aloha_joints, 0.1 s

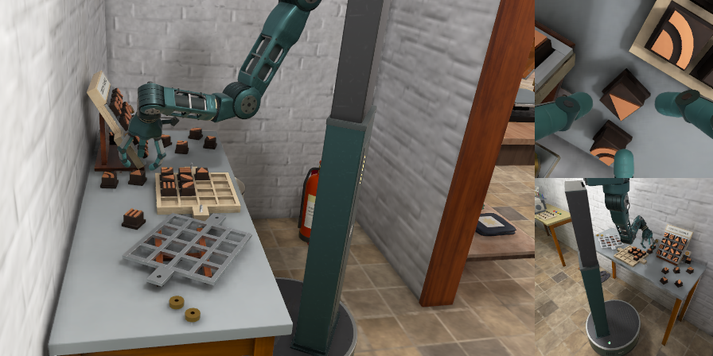R joints -52 23 80 -52 -109 -80, 427 258 76, 21 -8 -97, -48 86 -17, 60, tips 0 -39 152, 33 19 152, -33 19 152. Torso joints 733. Base. Camera -288 1398 637, 25 -88 -41, -94 -32 9
[-0.907, 0.396, 1.393, -0.912, -1.900, -1.393, 0.41, 0.000, -0.039, 0.152, 0.033, 0.019, 0.152, -0.033, 0.019, 0.152, 0.733, 0.000, 0.000, 0.000]

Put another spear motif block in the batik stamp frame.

[-0.889, 0.412, 1.339, -0.898, -1.882, -1.336, 0.41, 0.000, -0.039, 0.152, 0.033, 0.020, 0.152, -0.034, 0.019, 0.152, 0.733, 0.000, 0.000, 0.000]
